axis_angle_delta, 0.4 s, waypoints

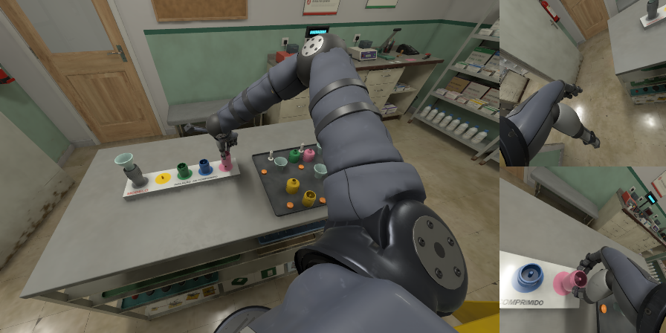R 613 -344 110, 0 0 -100, 71 -70 0, 32, tips 15 21 125, 24 67 126, 6 68 125, -10 42 56, -22 42 51. L 350 506 295, 0 0 -100, -100 0 0, 96, tips 15 12 123, 21 -106 124, 4 -106 125, -13 -107 122, -28 -104 102. Base. Head -41 45. Camera 113 -52 592, 54 -46 -70, -65 -76 0

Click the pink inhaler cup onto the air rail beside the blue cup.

right position: 0.4 0.4 -0.4; rotation: -0.34 -0.01 -0.94 0.2; gripper: 1.7; thumb: 0.1 1.3 -0.2; index: -0.1 -0.7 -0.2; middle: 0.0 -0.7 -0.2; ring: 0.0 0.0 0.0; little: 0.1 -0.1 0.0
left position: -0.1 -0.1 0.1
base: 0.0 0.0 0.0
